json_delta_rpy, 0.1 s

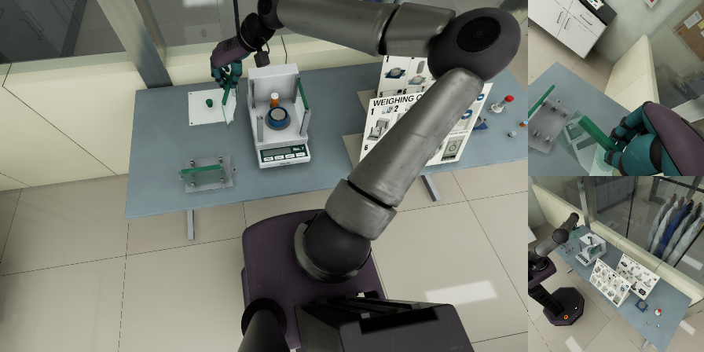R 532 159 345, 8 3 -100, 14 99 5, 4, tips 15 38 125, 21 57 126, 4 55 125, -12 52 122, -27 52 110. Base. Camera 3 144 846, 42 -7 -91, -16 -99 0

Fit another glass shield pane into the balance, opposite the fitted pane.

{"arm": {"position": {"x": 9.3, "y": -13.5, "z": 5.7}, "rotation": {"roll": -0.1, "pitch": -0.2, "yaw": 3.4}, "grip": 0.00}}
